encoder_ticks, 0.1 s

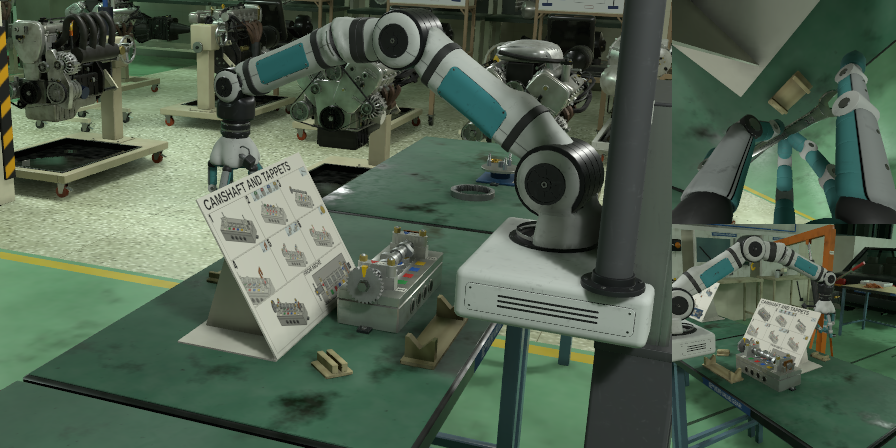R joints 11 50 63 0 66 -2, 739 -131 153, 3 -1 -100, 99 -15 3, 9, tips 0 -13 146, 95 -30 143, 6 11 146, -6 10 146, -89 -29 145. Torso joints 658. Base. Camera -186 1496 674, 38 -88 -29, -92 -40 3
2172,2611,2765,2047,2797,2020,9,0,-13,146,95,-30,143,6,11,146,-6,10,146,-89,-29,145,658,0,0,2048

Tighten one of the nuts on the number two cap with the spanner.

2190,2536,2791,2048,2835,2035,0,0,12,129,100,-32,140,-3,-7,133,3,-9,133,-89,-29,145,658,0,0,2048
